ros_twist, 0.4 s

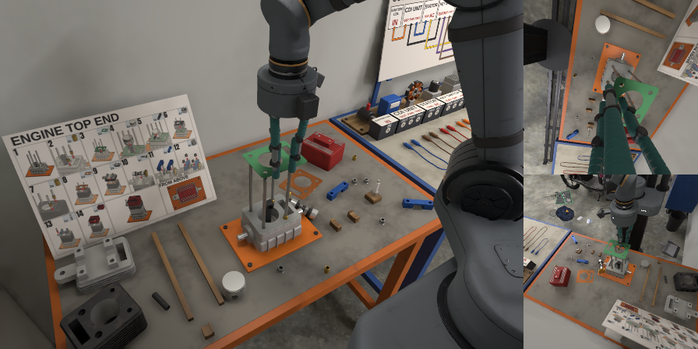R 473 74 256, -1 0 -100, 50 87 0, 29. Base. Camera 35 383 684, 65 -39 -65, -50 -86 2

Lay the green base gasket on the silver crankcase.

twist: {linear: {x: 0.000, y: 0.000, z: -0.019}, angular: {x: 0.00, y: 0.00, z: 0.00}}
gripper: {position: 0.000}
cmd_vel: {linear: {x: 0.000, y: 0.000}, angular: {z: 0.000}}
